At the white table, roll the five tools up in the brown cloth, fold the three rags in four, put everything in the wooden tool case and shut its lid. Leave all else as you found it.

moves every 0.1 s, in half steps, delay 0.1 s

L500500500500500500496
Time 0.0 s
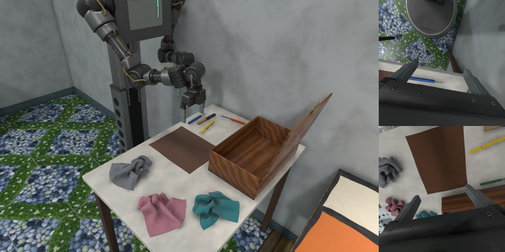C535 R508650483500600500569500572110e445618521 L500675594500600500569500572110e464638661

R495504496497500498500 L504502495498500499500
R489512492495500494500 L509506484495500494492
R481520485490500490500 L517510475492500491500
R477524480488500486500 L520510470490500490495
R476528479487500485500 L521512466488500489500
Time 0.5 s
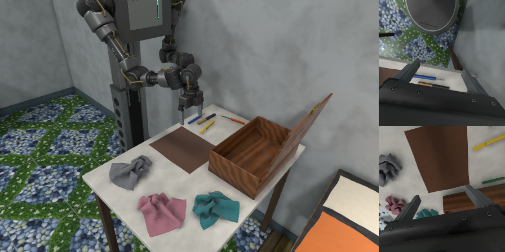C535 R505653481506600494569500572110e439622522 L503677590505600496569500572097e468638661

R475528476485500483500 L522514464487500487496
R474528478485500486500 L522514464488500489500
R474526478487500487500 L523512467490500490496
R473522477490500490500 L521512469492502491500
R512498504500500503500 L507502508500500503500 B500500500
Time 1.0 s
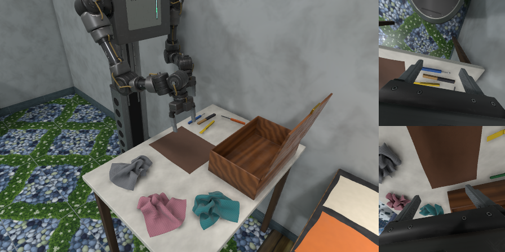C535 R498659475517597484569499572110e429628523 L505679582514598487569500573089e475639662

hold
R542492524 B501500501
L501498526502500507500
B500500500
R514496511 L513504510499500502500
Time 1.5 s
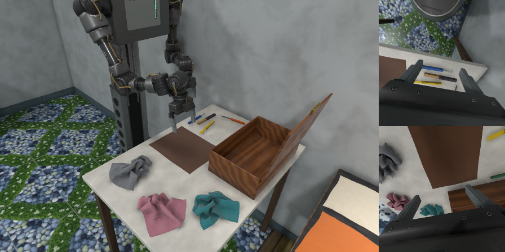C535 R499658475516598486569499572110e429628523 L505680580514598487569500572089e477639662

hold
Le490500493
hold
R510498510
L504500505
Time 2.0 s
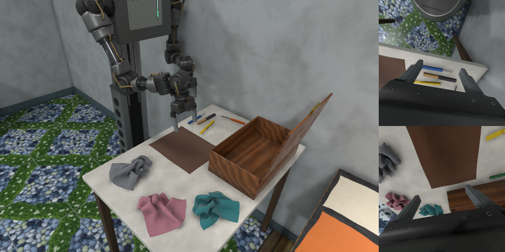C535 R501658476515598485569500572110e430628523 L507680581513598487569501572089e476639661

L502500504
R504496505 L502500501e487500490
L502500501e475502481
Le469502479
R498500499
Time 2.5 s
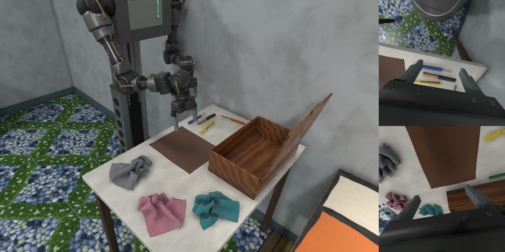C535 R501658477515598485569501572110e430628523 L507680581513598486569501572089e472639658

R495500496 L495498496
Le496500495
hold
hold
R502500501 B500500499
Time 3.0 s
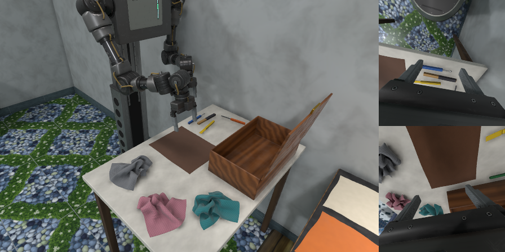C535 R501658477515598485569500572110e429628523 L506680581513598487569501572089e471639657

B500500496
B501500490
L500500500 B501500480
B501500471
R498500499 B502500462
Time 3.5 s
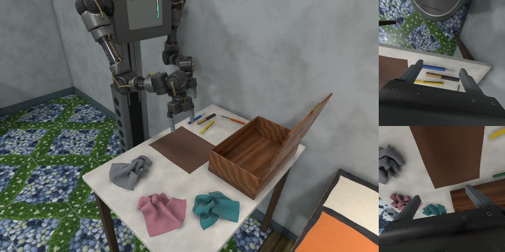C535 R496658473514598485572500570110e427628522 L506680577513598486572501570089e472639656

L498498499 B503500454
B503500446
R498500499 B502500439
L498500499 B503500433
R497498500 B504500428
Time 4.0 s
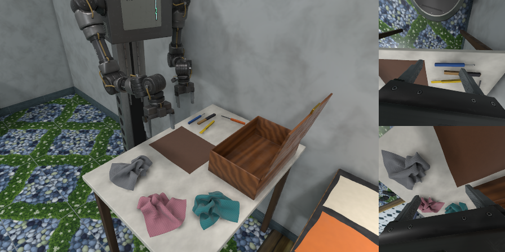C535 R466658459511598482585500552110e409628522 L498680559509598484585501553089e483639642

B504500423
R498502499 B503500420
B504500416
B504500416
B504500416
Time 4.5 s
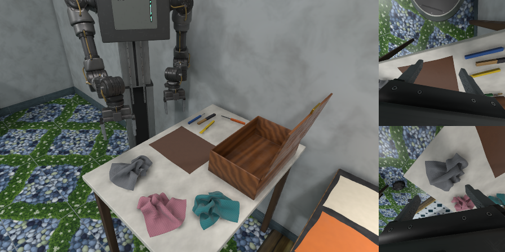C535 R422658451505598480597500525110e386628528 L481680537504598482597501525089e491639621

B504500416
B504500419
B504500422
B504500426
B504500431
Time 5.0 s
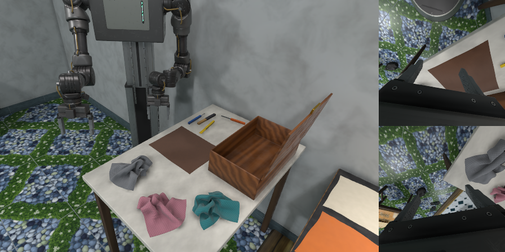C535 R381658456499598479600500499110e368628538 L461680522499598481600501499089e493639602

B503500437
B503500444
B502500451
R503498500 B502500459
B502500468
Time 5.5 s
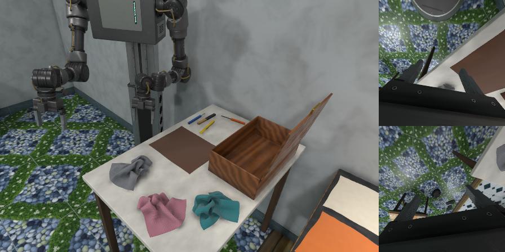C535 R349658467495598480597500476110e354628552 L442680514495598482597501476089e491639583

B501500478
L503500500 B501500487
R503502500 B502500495
B511500499
B525500501
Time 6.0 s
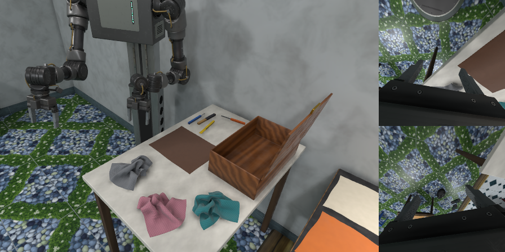C535 R343658470494598480596500472110e351628555 L438680513494598482596501472089e490639580

B540500500
B551500499
R496506489 B557500499
B557500499
L500500503 B551500499
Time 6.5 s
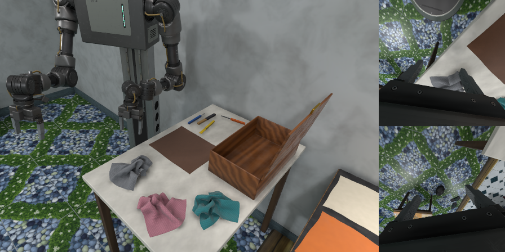C535 R336658446494598480596500472110e345628534 L431680489494598482596501472089e484639559

B542500500
B528500500
hold
B502500505
R503494510 B500500514
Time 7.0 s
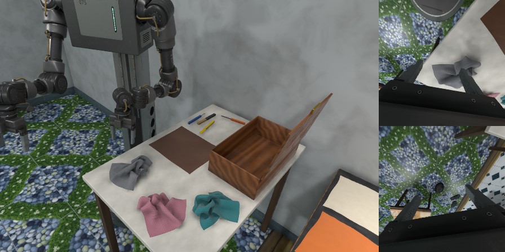C535 R331659431494598480596500472110e340628516 L427681474494598483596501472089e479639541

B501500524
R504500495 L502500497 B501500533
B502500541
B503500549
B503500556
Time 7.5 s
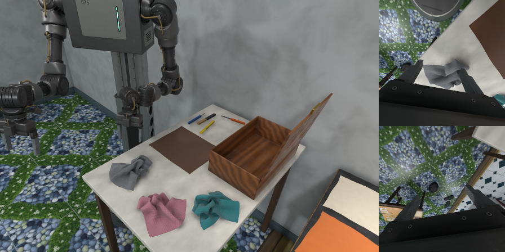C535 R347658423496598479598500482110e345628509 L436680476496598482598501482089e480639547

R502498504 B502500563
L502500501 B503500568
R503500500 B504500574
B504500578
B503500580
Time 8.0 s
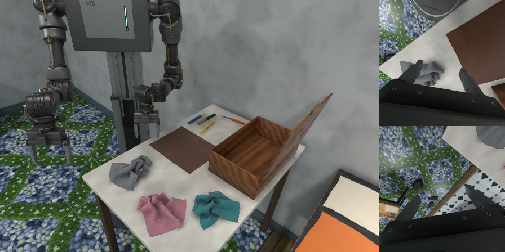C535 R383658410501598479600500507110e359628493 L457680483501598481600501507089e482639562

B504500583
R500498503 B504500584
B504500584
L500500500 B504500582
B504500579
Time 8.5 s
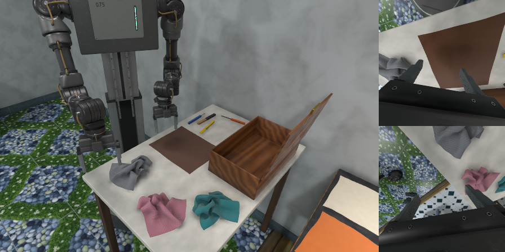C535 R430658406507598480593500537110e382627478 L478680498506598482593501537089e478639581

B504500576
B503500573
B503500569
B503500562
R498500499 B503500555
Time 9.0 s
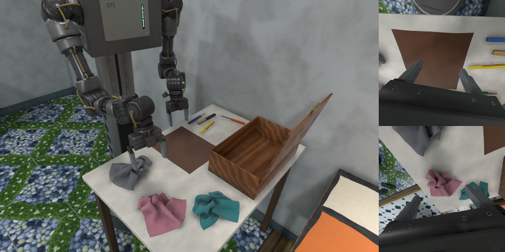C535 R471658414512598483580500560110e406627471 L493680516511598485580501560089e470639596

B502500547
B502500538
R497500500 B502500530
B501500521
R497500498 B500500512
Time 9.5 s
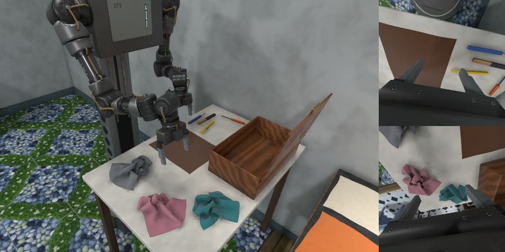C535 R492658424515598485570500572110e420627470 L499680528513598486570501572089e464639604

R497500498 L500500497
hold
hold
hold
hold
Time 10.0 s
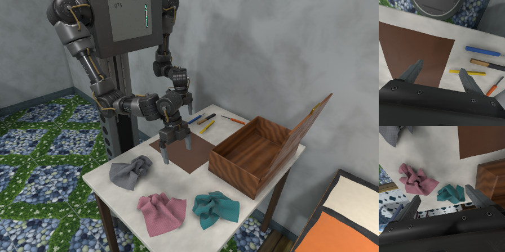C535 R494658424515598485569500572110e422628470 L499680529513598487569501573089e463639605

L505500506501508498460
L509502512501516498500
L512504517504522498500
L513504520504524498500
L514506521505526496500
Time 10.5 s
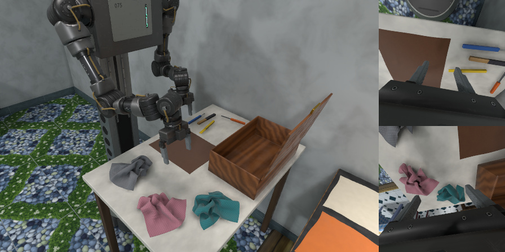C535 R494658424515598485569500572110e422628470 L501681531513598487578498563049e460639605

L516506522504528498500
L519506522505528496500
L517506523505530496505
L518506526505532496500
L516508525505532496504
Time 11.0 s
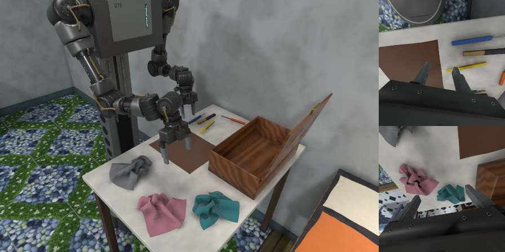C535 R494658424515598485569500572110e422628470 L505682536512598488590495544054e456638604

L517508523505532496500
L519508525505532496503
L516506525505532496500
L515506524505532496500
L513508523507534498500
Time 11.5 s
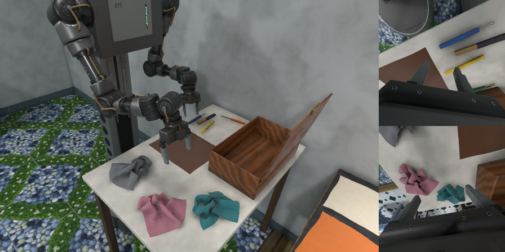C535 R494658424515598485569500572110e422628470 L509684543511599489598490515059e449637601

L511508521506532499500
L509504514504520498500e497500498
L504502505503508500497e508500519
L500500503e518500536
L499500502500500500495e516500535
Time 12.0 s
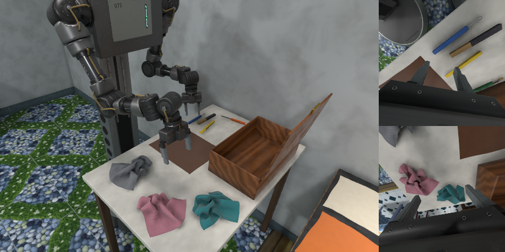C535 R494658424515598485569500572110e422628470 L511685545510599490599490499056e448637600

L504502508500510500500e505500519
L508506516504524501500e490500493
L509508524506536502500e480498470
L509510527509540502495e481498465
L509510527508542503500e487498467
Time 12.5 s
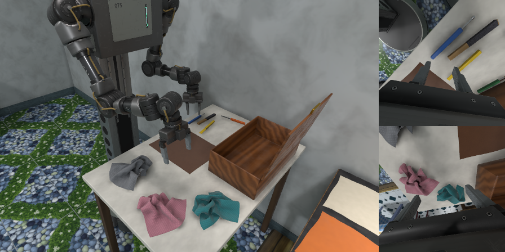C535 R494658424515598485569500572110e422628470 L512687549507599491598491482049e448637601

L509512527508542503497e495500476
L508510529508540503500
L507510528508538503497
L507508523508536503500
L507508520508532503497e512504501
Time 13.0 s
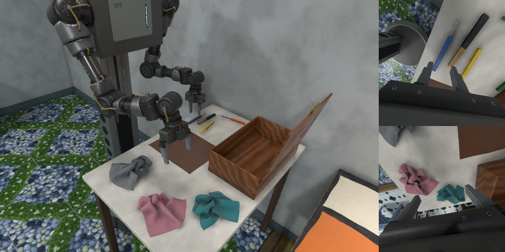C535 R494658424515598485569500572110e422628470 L514689556502600496586496450043e445637595

L505506519506528502500
L504506518506524502500
L503504512503516502500
hold
hold
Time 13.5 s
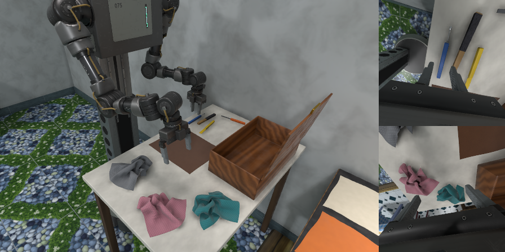C535 R494658424515598485569500572110e422628470 L516691560499600500574500433040e447637594

hold
L500502500501500498497
L500506500
L499510502
L500512500
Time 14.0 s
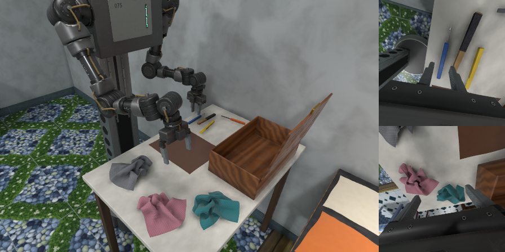C535 R494658424515598485569500572110e422628470 L516691560500600500574500433037e448638595

L500512500
L500512500
L500512503
L500512503498500499495
L500512503
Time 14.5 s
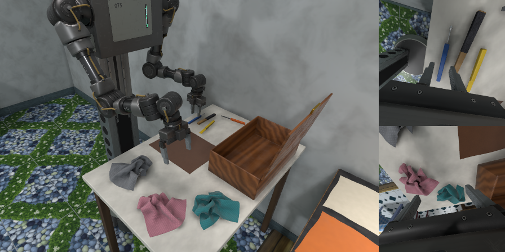C535 R494658424515598485569500572110e422628470 L516694560500600500574500433037e449638597

L499512502500500500500
L500512500
L500512500
L500512500
L499514502
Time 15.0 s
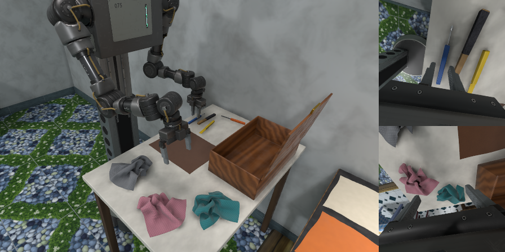C535 R494658424515598485569500572110e422628470 L516697560500600500574500433032e450638599

L499514502500500500497
L502512501500500500497
L502512501
L500512500
L500512500
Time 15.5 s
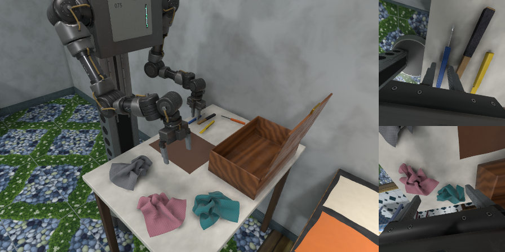C535 R494658424515598485569500572110e422628470 L516701560500600500574500433029e451638601

L500510500
L500510500
L498510499
L500510500
L500508500
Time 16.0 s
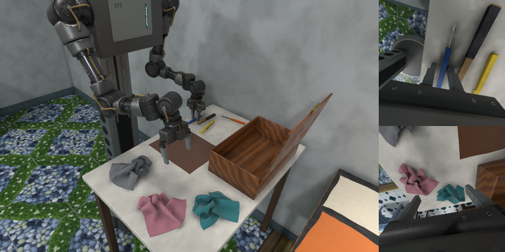C535 R494658424515598485569500572110e422628470 L516703560500600500574500433029e453638603

L500500500
hold
hold
hold
hold
hold
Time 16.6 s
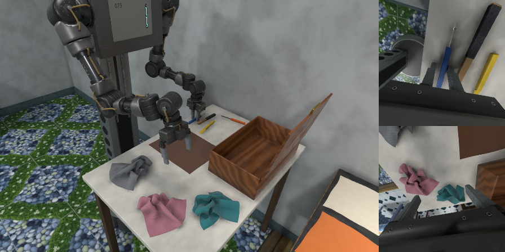C535 R493658424515598485569500572110e422628470 L516703560500600500574500433029e452638602

L502496501500500500486
L500494503500500500471
hold
hold
hold
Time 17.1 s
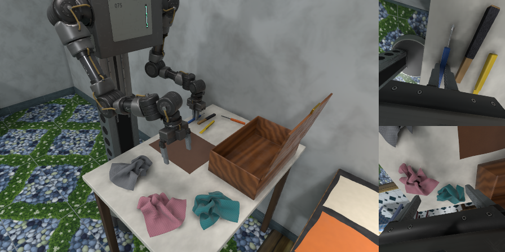C535 R494658424515598485569500572110e422628470 L516703561500600500575500433012e452638602

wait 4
L498488496
L496476492
L494466491
L493464490
L491466488
